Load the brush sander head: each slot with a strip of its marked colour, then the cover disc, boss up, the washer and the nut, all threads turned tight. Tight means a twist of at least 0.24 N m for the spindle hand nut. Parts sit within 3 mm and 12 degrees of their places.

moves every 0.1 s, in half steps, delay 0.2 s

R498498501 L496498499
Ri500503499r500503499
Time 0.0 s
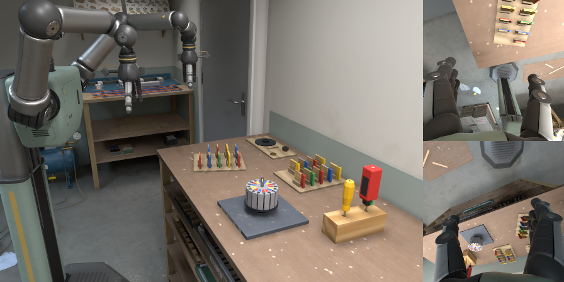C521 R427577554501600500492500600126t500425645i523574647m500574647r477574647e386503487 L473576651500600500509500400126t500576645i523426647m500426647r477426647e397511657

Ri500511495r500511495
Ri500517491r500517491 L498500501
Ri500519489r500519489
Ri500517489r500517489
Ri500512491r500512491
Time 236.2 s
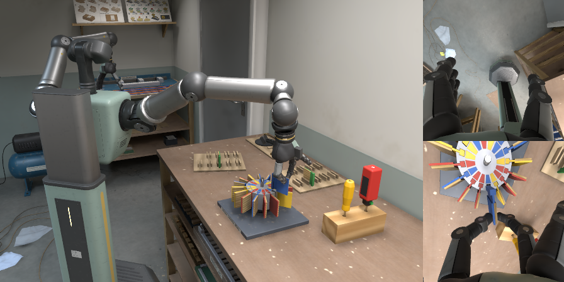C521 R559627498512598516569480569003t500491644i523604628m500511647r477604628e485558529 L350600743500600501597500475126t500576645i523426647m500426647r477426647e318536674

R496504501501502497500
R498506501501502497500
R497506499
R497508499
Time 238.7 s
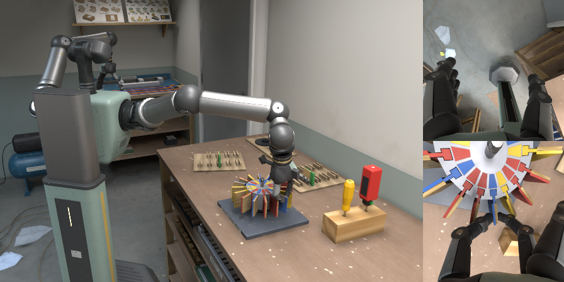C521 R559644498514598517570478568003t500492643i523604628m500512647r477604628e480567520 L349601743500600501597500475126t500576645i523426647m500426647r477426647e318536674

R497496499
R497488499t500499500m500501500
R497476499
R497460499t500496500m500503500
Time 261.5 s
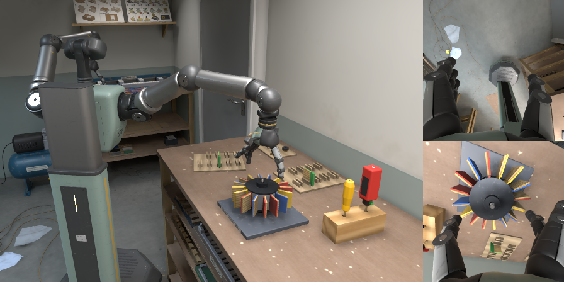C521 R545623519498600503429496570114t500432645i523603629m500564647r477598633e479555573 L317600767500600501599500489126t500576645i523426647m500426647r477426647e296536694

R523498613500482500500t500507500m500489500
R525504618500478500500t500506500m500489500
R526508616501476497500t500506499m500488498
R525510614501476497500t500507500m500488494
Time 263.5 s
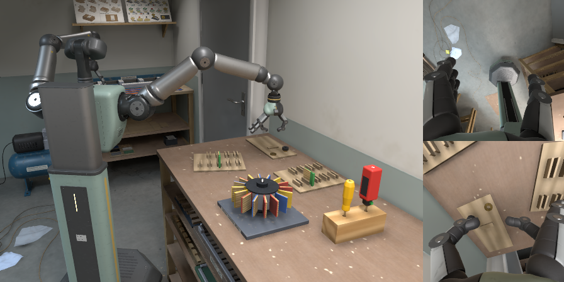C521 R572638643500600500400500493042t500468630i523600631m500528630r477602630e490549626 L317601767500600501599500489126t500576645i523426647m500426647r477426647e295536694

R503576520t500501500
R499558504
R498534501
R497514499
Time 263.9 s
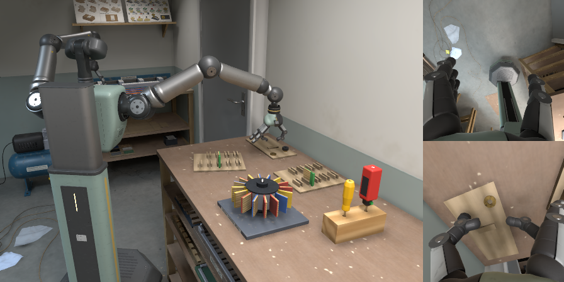C521 R574655649499600500400499492042t500469629i523600632m500528630r477602630e495557628 L317600767500600501599500489126t500576645i523426647m500426647r477426647e295535694

hold
hold
hold
hold
hold
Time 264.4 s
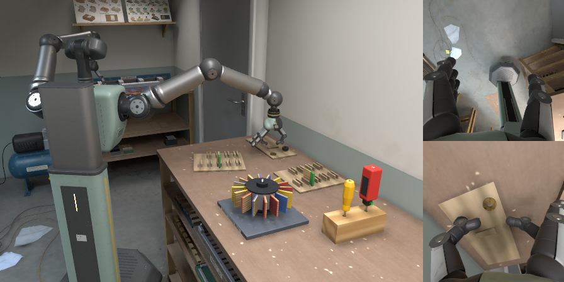C521 R574657649500600500400500492042t500469629i523600632m500528630r477602630e496558628 L317600767500600501599500489126t500576645i523426647m500426647r477426647e295536694

R499496498
hold
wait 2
R499506496
R501518491
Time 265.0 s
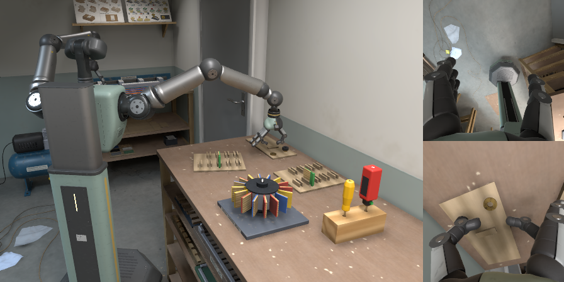C521 R574657649500600500400500492042t500469629i523600632m500528630r477602630e496559628 L317600767500600501599500489126t500576645i523426647m500426647r477426647e295536694

R506534487
R508544485
R504540488
R500528494
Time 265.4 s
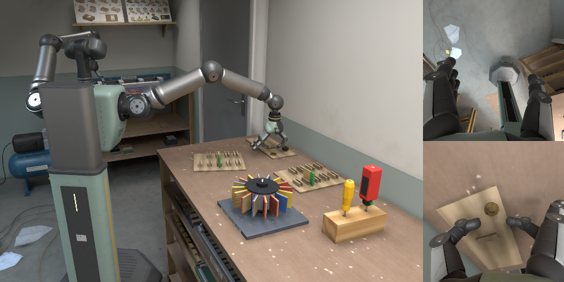C521 R575665647500600500400500492042t500469629i523600632m500528630r477602630e498563628 L317600767500600501599500489126t500576645i523426647m500426647r477426647e295536694

R497518499499498498500
R497512499
R497506499500500500500
hold
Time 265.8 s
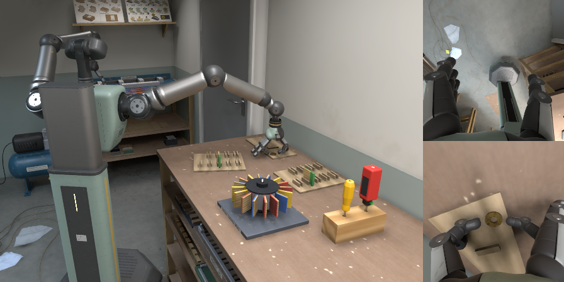C521 R576669647500600500400500491042t500469629i523600632m500529630r477602630e500566628 L317600767500600501599500489126t500576645i523426647m500426647r477426647e295536694

hold
Rt500502500i500503497m500499500
Rt500505500m500495500
hold
Rt500505500
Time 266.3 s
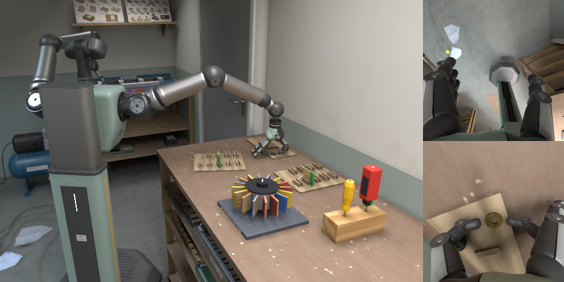C521 R576669647500600500400500491040t500470629i523599632m500528630r477602630e500567628 L317600767500600501599500489126t500576645i523426647m500426647r477426647e295536694

Rm500495500
hold
Rt500503500m500496500r500501499
Rt500503500m500495500
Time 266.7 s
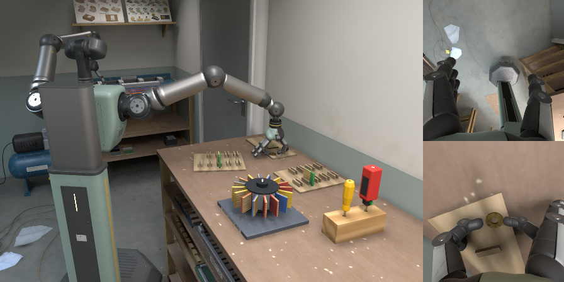C521 R576669647500600500400500491030t500474629i523599632m500522630r477602630e500566628 L317600767500600501599500489126t500576645i523426647m500426647r477426647e295536694

Rt500504500
Rt500504500m500496500
Rt500502500m500500501
Rt500501499i500503497m500497499r500501499
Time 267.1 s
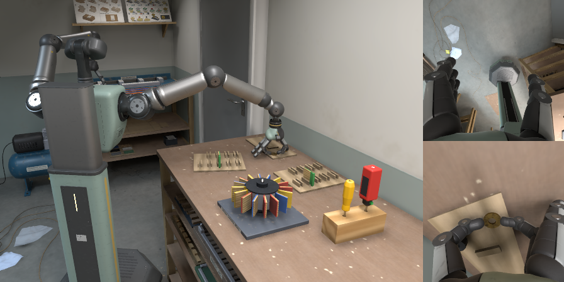C521 R576669647500600500400500491025t500476629i523599632m500518631r477601631e500566628 L317600767500600501599500489126t500576645i523426647m500426647r477426647e295536694

R495500497t500502498i500499500m500495497r500497502
Ri500497503r500495504
Rt500504499i500496503m500494498r500494505
Ri500497502r500496503
Ri500497502
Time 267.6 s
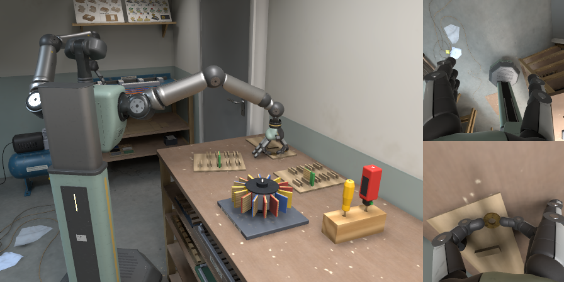C521 R576669647500600500400500491025t500476628i523594636m500518630r477593637e500566628 L317600767500600501599500489126t500576645i523426647m500426647r477426647e295536694

Ri500496503
R497496499i500495503r500498501
R497490499
R497484499i500498501r500497502
R497480497t500504499i500497502m500494498r500496503
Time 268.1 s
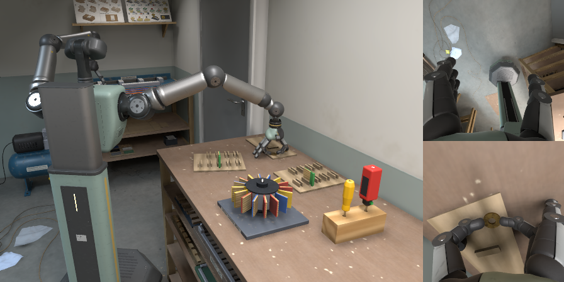C521 R576668647500600500400500491023t500476629i523588640m500517630r477591639e500566628 L317600767500600501599500489126t500576645i523426647m500426647r477426647e295536694

R497478497
R497478497r500498501
R497478499i500499500r500502499
R497482499
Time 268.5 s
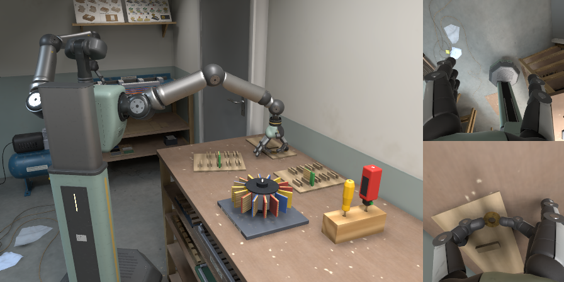C521 R576665646500600500400500491023t500476629i523586641m500517631r477588641e499564628 L317600767500600501599500489126t500576645i523426647m500426647r477426647e295536694

R497488499r500500499
Ri500497501r500501499
Rr500499500
Rr500496502
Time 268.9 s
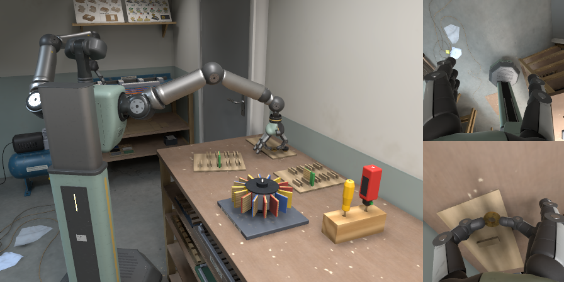C521 R576662647500600500400500491023t500476629i523585642m500517631r477588640e498563628 L317600767500600501599500489126t500576645i523426647m500426647r477426647e295536694

R497496497
R497486497
R497472497r500496502
R496452495500502500500
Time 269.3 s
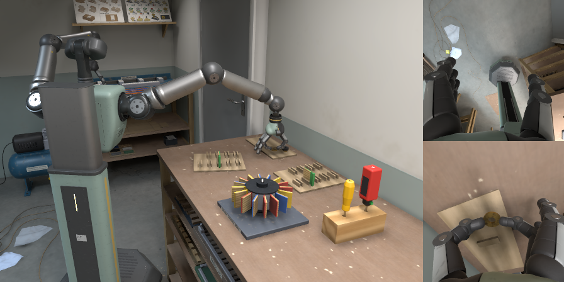C521 R576662646500600500400500491023t500476629i523582643m500517631r477585642e498562628 L317600767500600501599500489126t500576645i523426647m500426647r477426647e295536694

R494436487500506500500
R487426462502510499500
R480428435502512499500
R475440407500518500500
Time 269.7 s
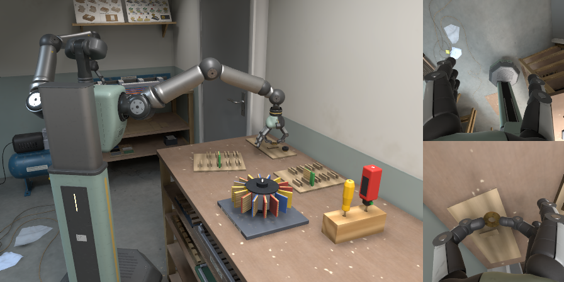C521 R575650643500600500400500495023t500476629i523582643m500517631r477582643e494555625 L317601767500600501599500489126t500576645i523426647m500426647r477426647e295535694

R470456392500522500500
R469470382500524500500
R468480380500524500500
R466486380500526500500
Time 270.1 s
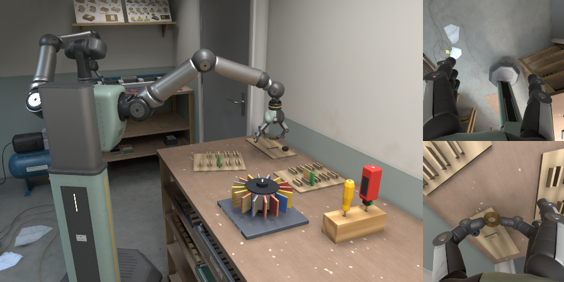C521 R569639618501600501401501512023t500476629i523582643m500517631r477582643e488546611 L317600767500600501599500489126t500576645i523426647m500426647r477426647e295536694

R466486380500528500500
R467484382499528498500
R466486380497528499500
R467486382498528501500
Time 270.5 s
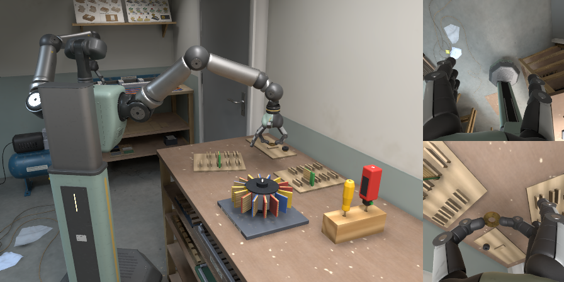C521 R563637596502600501405501530023t500476629i523582643m500517631r477582643e481542597 L317600767500600501599500489126t500576645i523426647m500426647r477426647e295536694

R467486382500530500500
R468486384500530500500
R468486380500530500500
R469486382500526500500
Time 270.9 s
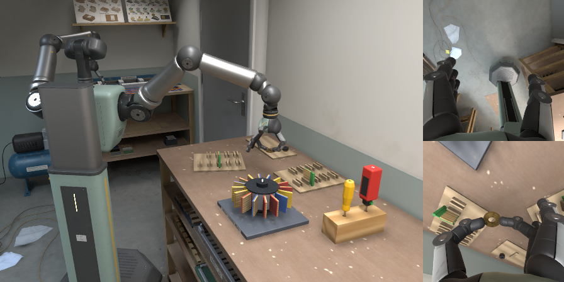C521 R556634567502600500415502552023t500476629i523582643m500517631r477582643e476541586 L317600767500600501599500489126t500576645i523426647m500426647r477426647e295536694

R468486384499524498500
R468486384499524498500
R467486382500522500500
R470488384498520501500
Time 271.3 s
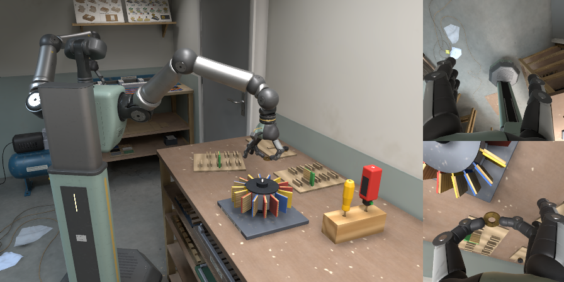C521 R549631542503600500426502567023t500476629i523582643m500517631r477582643e472544578 L317600767500600501599500489126t500576645i523426647m500426647r477426647e295536694

R471492389498518501500
R475496405500512500500
R477500425499506498500
R484506453
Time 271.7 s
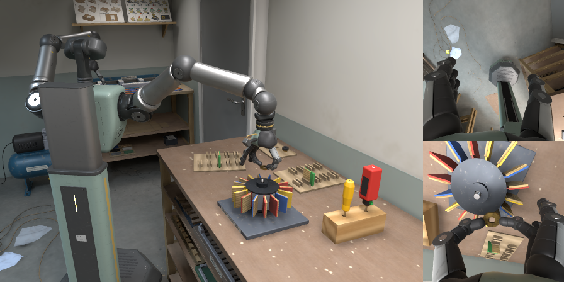C521 R544629522503600500433502574023t500476629i523582643m500517631r477582643e474551572 L317600767500600501599500489126t500576645i523426647m500426647r477426647e296536694

R492508475498502501500
R497506491
hold
R497500499
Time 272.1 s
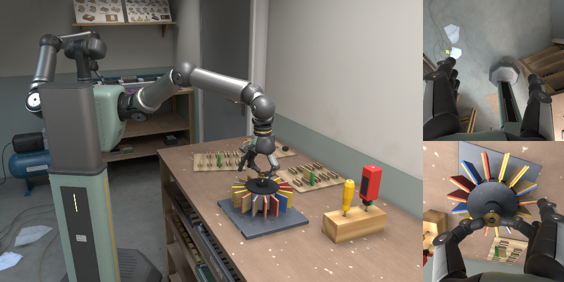C521 R543631515503600499434502575023t500476629i523582643m500517631r477582643e474554569 L317600767500600501599500489126t500576645i523426647m500426647r477426647e296536694

hold
hold
hold
hold
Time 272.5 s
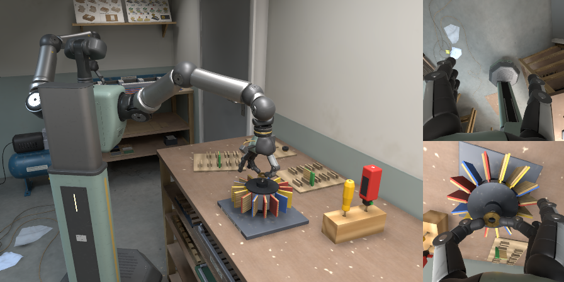C521 R543631515503600499434502576023t500476629i523582643m500517631r477582643e474554569 L317600767500600501599500489126t500576645i523426647m500426647r477426647e296536694

R498500501
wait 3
R497502497
R497508499501500497500
R497512499
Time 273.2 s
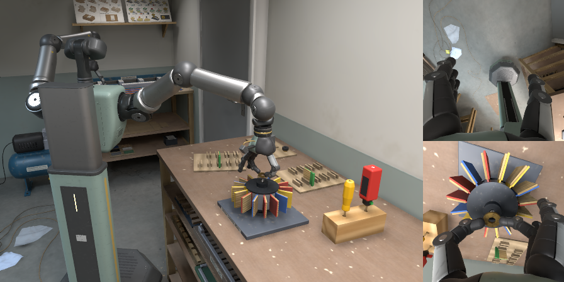C521 R543631516503600499434502576023t500476629i523582643m500517631r477582643e474554569 L317600767500600501599500489126t500576645i523426647m500426647r477426647e296536694

R497512499
R497512499
R497510499
hold
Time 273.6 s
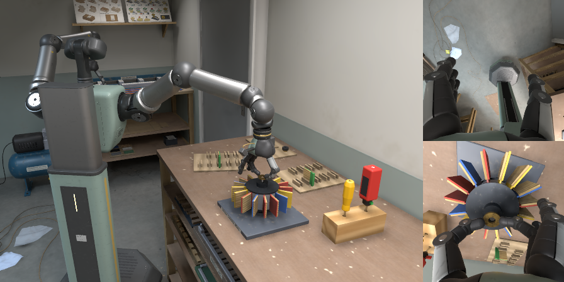C521 R543634516504600500435503576023t500476629i523582643m500517631r477582643e473555568 L317600767500600501599500489126t500576645i523426647m500426647r477426647e296536694

hold
R497500499
hold
hold
R497498499
